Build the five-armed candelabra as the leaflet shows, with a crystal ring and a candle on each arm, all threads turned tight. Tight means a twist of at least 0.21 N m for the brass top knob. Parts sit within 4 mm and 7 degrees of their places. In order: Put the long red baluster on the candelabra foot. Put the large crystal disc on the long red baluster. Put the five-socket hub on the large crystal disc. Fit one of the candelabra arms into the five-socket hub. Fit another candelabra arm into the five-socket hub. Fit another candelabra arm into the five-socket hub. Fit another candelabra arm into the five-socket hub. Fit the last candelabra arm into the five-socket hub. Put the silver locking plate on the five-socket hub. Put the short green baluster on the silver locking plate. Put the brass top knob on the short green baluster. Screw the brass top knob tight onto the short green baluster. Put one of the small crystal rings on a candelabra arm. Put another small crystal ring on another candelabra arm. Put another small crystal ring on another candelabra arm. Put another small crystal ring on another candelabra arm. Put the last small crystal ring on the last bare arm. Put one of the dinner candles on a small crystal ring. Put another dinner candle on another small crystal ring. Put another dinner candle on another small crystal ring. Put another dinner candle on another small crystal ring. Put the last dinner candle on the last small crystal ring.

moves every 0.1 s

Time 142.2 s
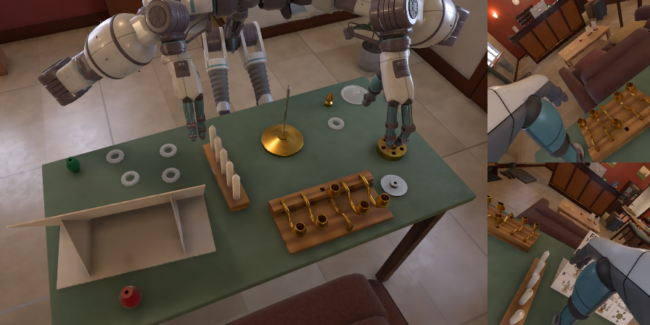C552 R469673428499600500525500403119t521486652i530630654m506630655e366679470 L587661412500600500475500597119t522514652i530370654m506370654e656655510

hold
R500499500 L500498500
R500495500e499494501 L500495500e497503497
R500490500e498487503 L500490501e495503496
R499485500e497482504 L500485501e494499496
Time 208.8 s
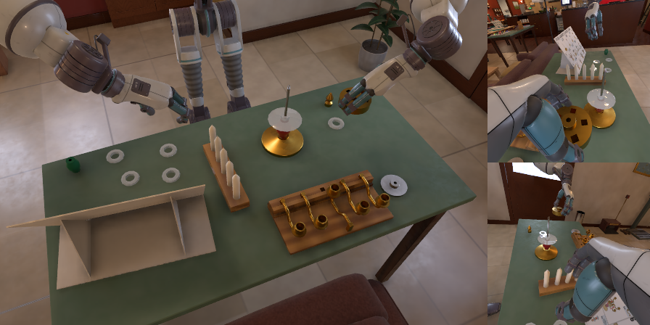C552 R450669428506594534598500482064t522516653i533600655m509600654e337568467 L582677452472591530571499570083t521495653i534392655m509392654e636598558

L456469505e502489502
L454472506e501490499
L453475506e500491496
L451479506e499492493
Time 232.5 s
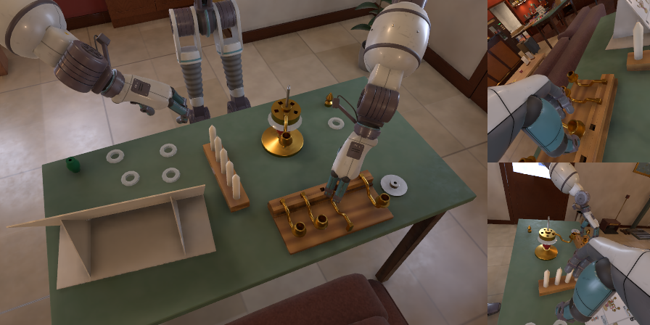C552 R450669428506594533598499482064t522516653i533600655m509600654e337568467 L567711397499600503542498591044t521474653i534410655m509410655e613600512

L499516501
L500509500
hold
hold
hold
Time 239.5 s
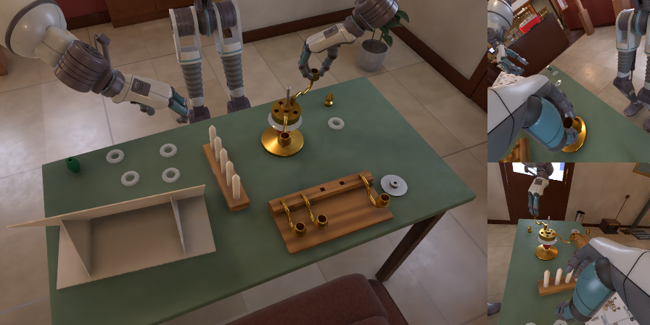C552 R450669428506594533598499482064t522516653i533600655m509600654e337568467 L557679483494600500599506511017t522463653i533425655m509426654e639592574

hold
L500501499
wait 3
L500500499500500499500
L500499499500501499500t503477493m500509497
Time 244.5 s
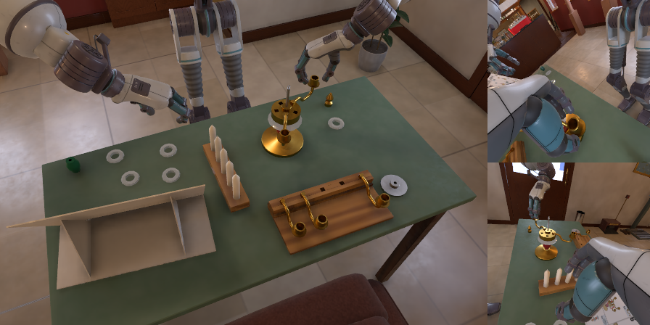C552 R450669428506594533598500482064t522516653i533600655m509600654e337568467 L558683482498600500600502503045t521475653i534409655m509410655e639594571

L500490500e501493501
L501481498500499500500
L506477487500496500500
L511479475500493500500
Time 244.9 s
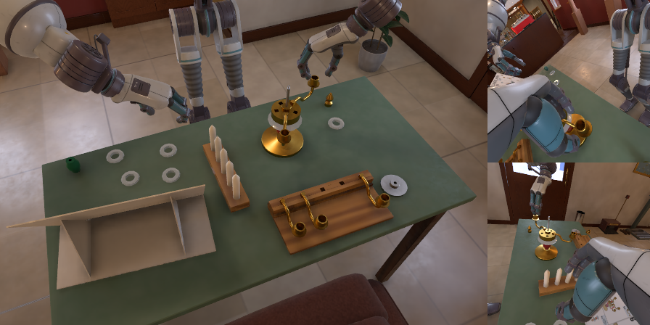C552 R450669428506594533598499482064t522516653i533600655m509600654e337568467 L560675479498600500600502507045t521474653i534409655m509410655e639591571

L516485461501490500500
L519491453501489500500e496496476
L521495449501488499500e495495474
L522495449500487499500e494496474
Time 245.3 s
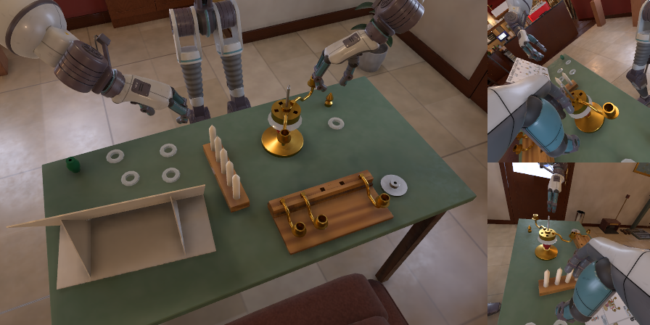C552 R450669428506594534598500482064t522516653i533600655m509600654e337568467 L568672460498600502597502523045t521474653i534409655m509410655e638589562

L522496449499487499500e494498474
L522500450499487499500e493501473
L521505450500487499500e491503472
L521507449500486499500e489503471
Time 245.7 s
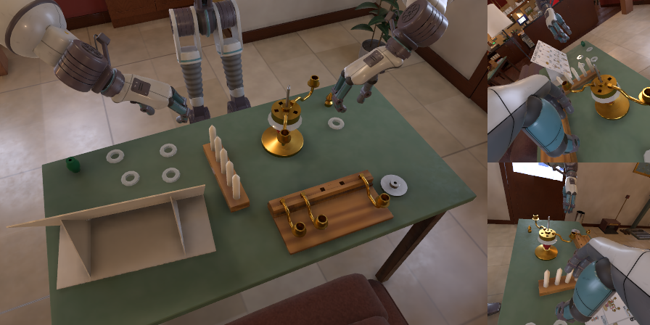C552 R450669428506594533598499482064t522516653i533600655m509600654e337568467 L578672439498600502591501541045t521474653i534409655m509410655e635590550

L521514451500487498500e488506470
L521519452500488498500e487509469
L520522453499488499500e486511469
L519524454499488499500e484512469
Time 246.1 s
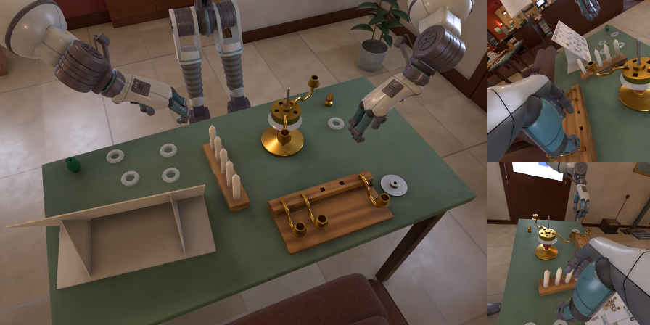C552 R450669428506594533598500482064t522516653i533600655m509600654e337568467 L586679418498600503582500557045t521474653i534409655m509410655e629593537

L519529457499488498500e482515469
L519530457500488498500e479517468
L518530457500489499500e476519467
L517529459499490499500e474520467
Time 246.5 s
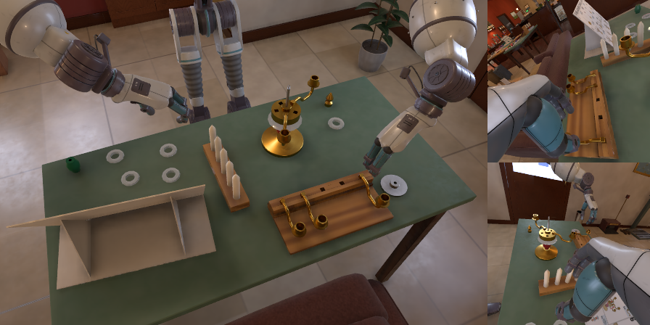C552 R450669428506594533598500482064t522516653i533600655m509600654e337568467 L594691401498600504572499569045t521474653i534409655m509410655e620600522

L516526464499490498500e475518471
L513520469499492498500e477515475
L509517478499494498500e481513480
L507513485499496498500e486509487
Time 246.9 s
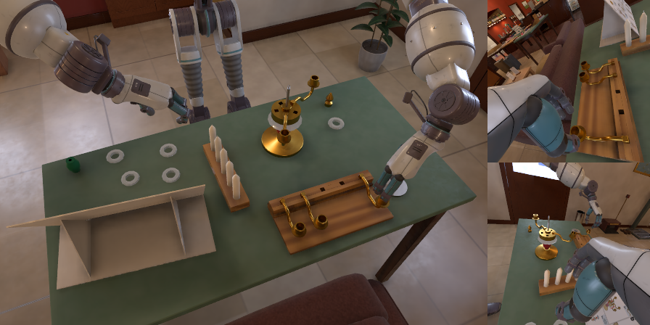C552 R450669428506594534598500482064t522516653i533600655m509600654e337568467 L599700389499600504564498576045t521474653i534409655m509410655e610608510

L505505492
L502503498500499499500
hold
L499500500
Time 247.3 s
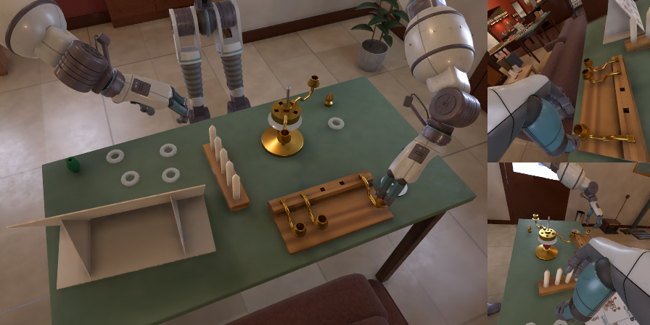C552 R450669428506594533598500482064t522516653i533600655m509600654e337568467 L600700388500600504563497577045t521474653i534409655m509410655e608608509

L499502500
L499509500
L500516499499500500500
L499522500
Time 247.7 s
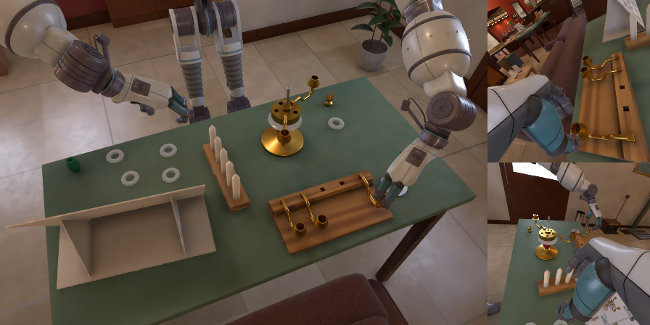C552 R450669428506594533598500482064t522516653i533600655m509600654e337568467 L600705388500600503563498577045t521474653i534409655m509410655e607611508

L499523500
L499520500
L500516500
L499509500
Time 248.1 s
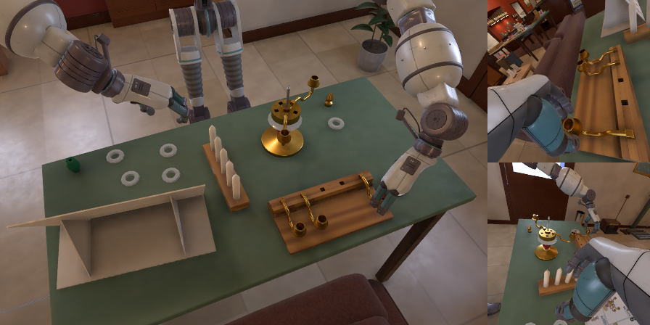C552 R450669428506594533598500482064t522516653i533600655m509600654e337568467 L600713388499600503563498577045t521474653i534409655m509410655e603617507

L500503500
hold
hold
Lt500498500i500503499m500503499
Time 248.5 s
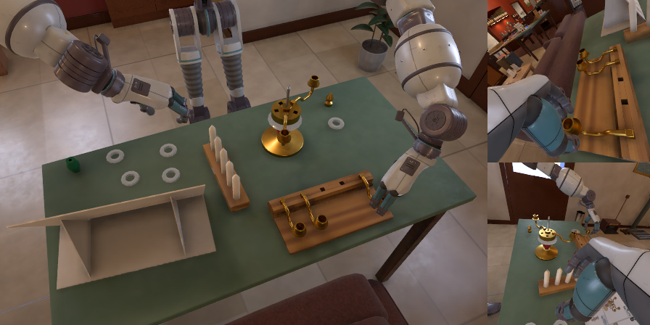C552 R450669428506594533598500482064t522516653i533600655m509600654e337568467 L600713388500600503563498577044t521474653i534409655m509410655e603617507

Lt500495500i500506499m500506499
Li500505500
Lt500496500i500504500m500505500
Lt500496500i500504500m500504500
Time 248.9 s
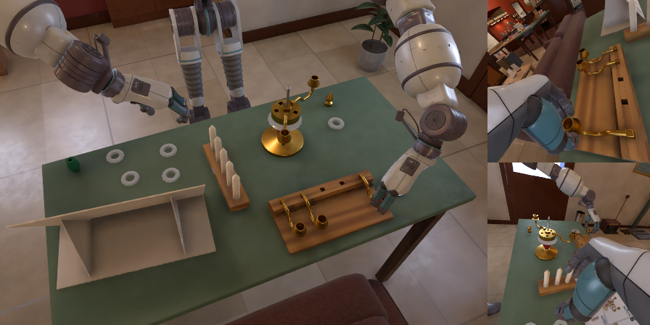C552 R450669428506594533598499482064t522516653i533600655m509600654e337568467 L600713388500600503563498577033t522469653i534416654m509417654e603617507

Li500504500m500504500
Lt500496500i500504500m500504500
Lt500496500i500504500m500504500
Lt500496500i500504500m500504500
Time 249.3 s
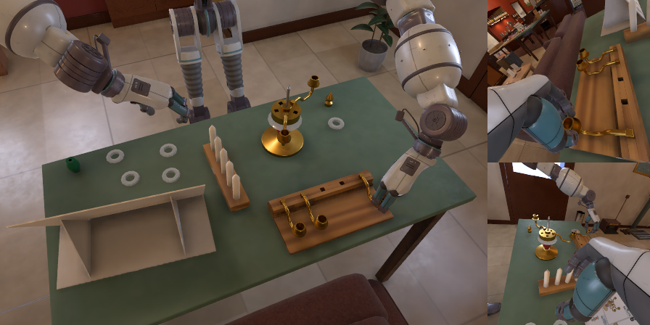C552 R450669428506594533598500482064t522516653i533600655m509600654e337568467 L600713388500600503563498577024t522465653i534421654m509422654e603617507

Lt500501500i500504500m500504500
Li500504500m500504500
Lt500495499i500501500m500501500
Lt501485497i499503499m500503499
Lt501480495i499506498m500505497
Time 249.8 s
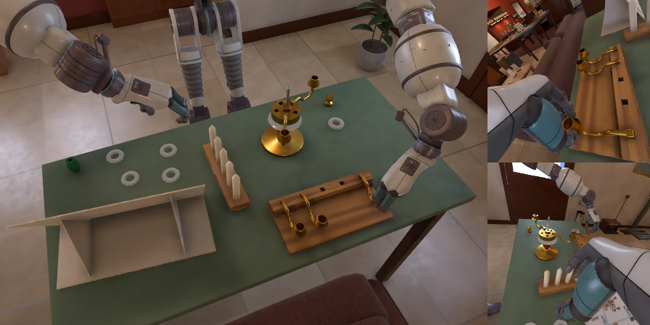C552 R450669428506594533598499482064t522516653i533600655m509600654e337568467 L600713388500600503563498577020t522464653i534423655m509424655e603617507

Lt501483496m499506497
L500500498503500502500t501483495i499509497m499508496
L500500497507500503500
L500497497508500503500t502482495i498510497m500508497
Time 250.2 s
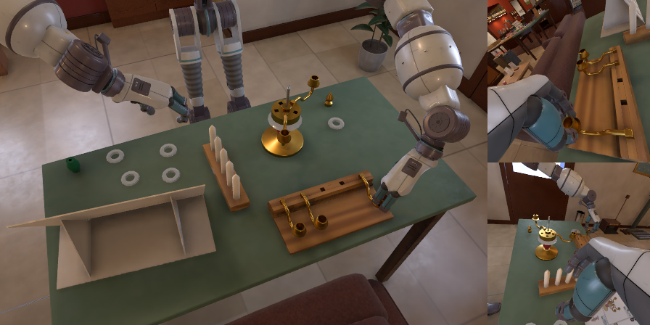C552 R450669428506594533598500482064t522516653i533600655m509600654e337568467 L600713388497600507563496577018t522462653i534423654m508425653e599618503

L500493497508500503500t502479494i498511497m500509497
L500488498506500502500t502477493i498512496
L499485499
L500483501m500510496e510486502
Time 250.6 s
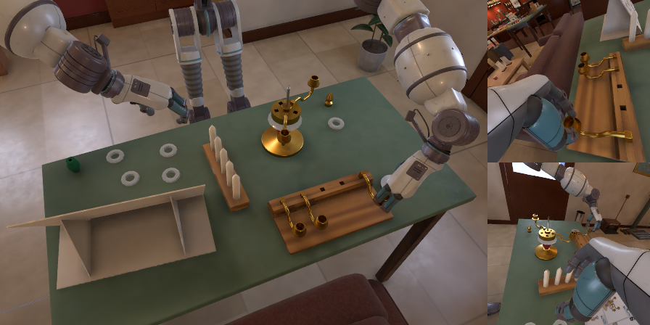C552 R450669428506594534598499482064t522516653i533600655m509600654e337568467 L600709387494599515564492577018t522462653i535423655m509425654e594617498

L500484502499500499500
L500489501
L500495500
hold
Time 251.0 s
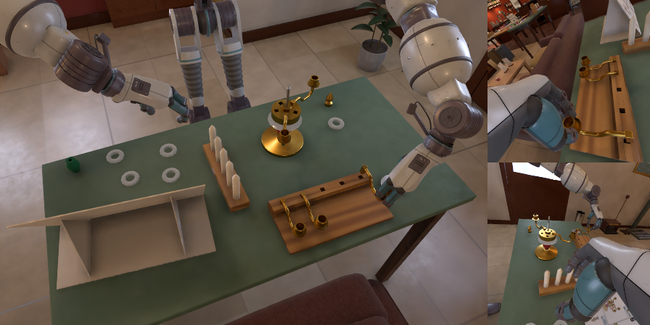C552 R450669428506594533598500482064t522516653i533600655m509600654e337568467 L600705387495599514564492577017t522462653i535423655m509425654e598613500

hold
hold
hold
L498490501500501501500
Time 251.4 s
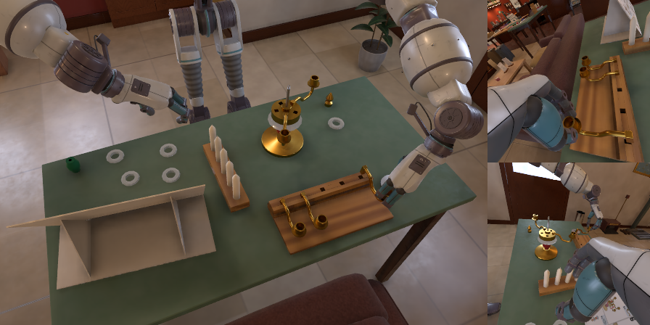C552 R450669428506594533598499482064t522516653i533600655m509600654e337568467 L600705387495599514563492577017t522462653i535423655m509425654e598613500

L494480500500502501500
L485471499500505500500
L475468500500509500500
L468464500500511500500e505478499
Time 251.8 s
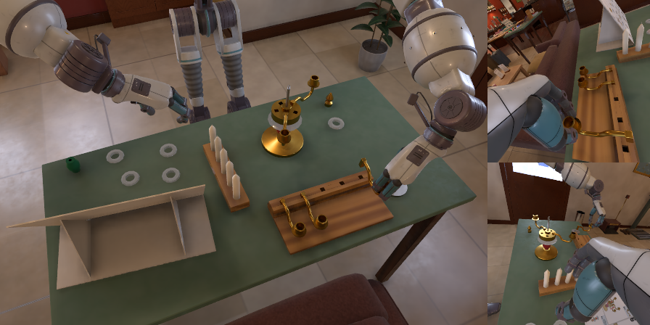C552 R450669428506594534598500482064t522516653i533600655m509600654e337568467 L594694387496599514569493572017t522462653i535423655m509425654e602607502

L464461500500512501500e503476497
L461458500500513501500e500476495
L461460501500514501500e497480494
L460461503500515501500e496481493
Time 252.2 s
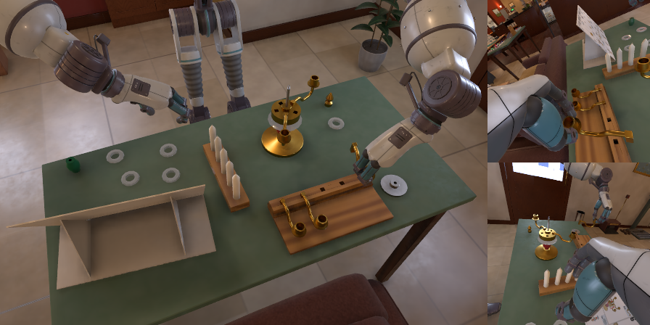C552 R450669428506594534598500482064t522516653i533600655m509600654e337568467 L579678387498599513581494558017t522462653i535423655m509425654e603597501

L458465506500516501500e495483493
L456470510500517501500e495486494
L455474513500518501500e494489494
L456480517501519502500e494492494
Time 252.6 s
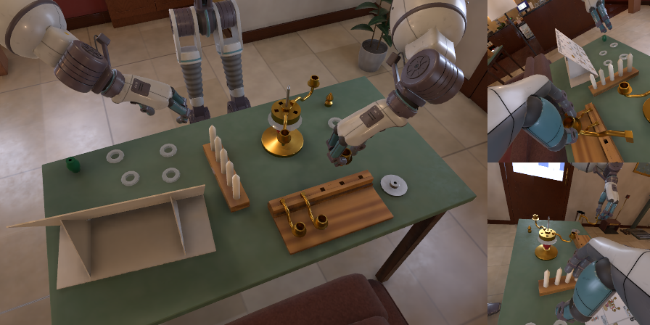C552 R450669428506594534598500482064t522516653i533600655m509600654e337568467 L561665391501599512593495537017t522462653i535423655m509425654e602591499

L458487520501519502500e494495495
L460493522501519502500i497513496e495498496
L460495523500519502500e495499496
L461499525500519501500e494502495
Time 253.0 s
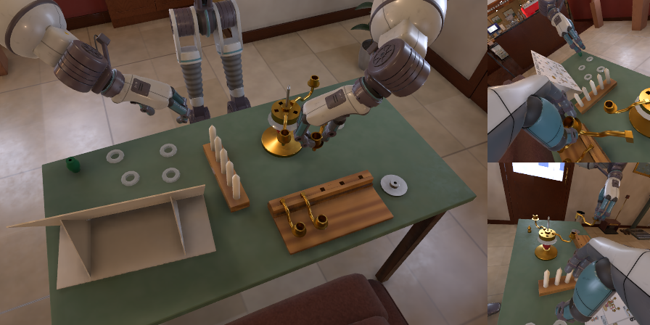C552 R450669428506594534598500482064t522516653i533600655m509600654e337568467 L544661399502599511599497510018t522462653i534423655m509425654e600589497

L461500525501519501500e493502494
L461499525501519501500e491501493
L461501525501519502500e490502492
L462499524500519502500e489501492
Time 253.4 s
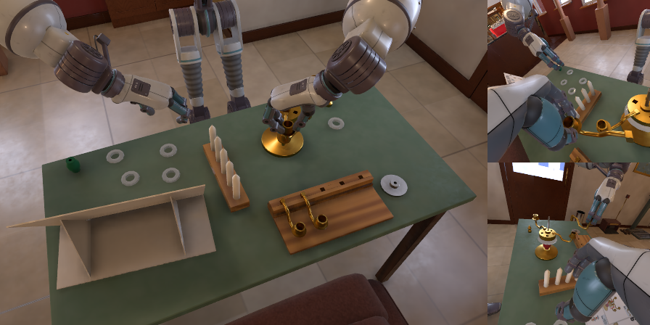C552 R450669428506594534598500482064t522516653i533600655m509600654e337568467 L528661410504599510598498483018t522462653i534423655m509425654e597590495

L462499525500519501500e487501491
L462500526500519501500e486502490
L461499525501519501500e485501488
L461500525501519501500e483502487
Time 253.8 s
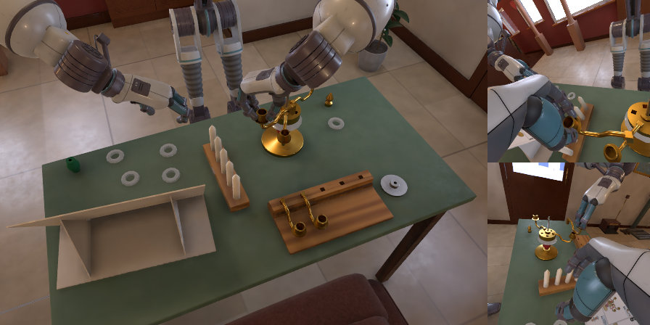C552 R450669428506594533598500482064t522516653i533600655m509600654e337568467 L512661420505600508590499456018t522462653i534423655m509425654e592590491

L463500526501519501500e483502488
L468501531500518501500e488501493
L475507539500517501500e496504498
L490513545500514501500e509506506
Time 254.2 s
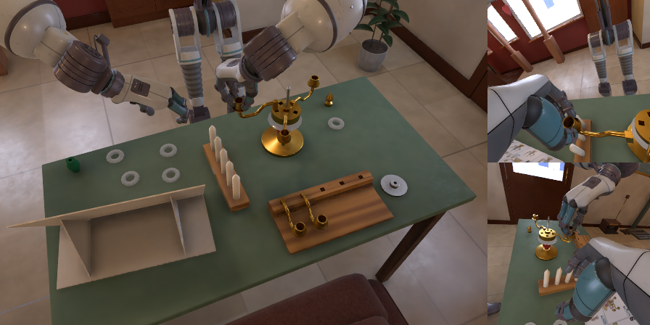C552 R450669428506594534598499482064t522516653i533600655m509600654e337568467 L498663433506600506575500434018t522462653i534423655m509425654e588591487

L504515546501510501500e519507513
L510518539501506501500e520509515
L510521529501503500500e515511513
L506520516501501500500e507510507
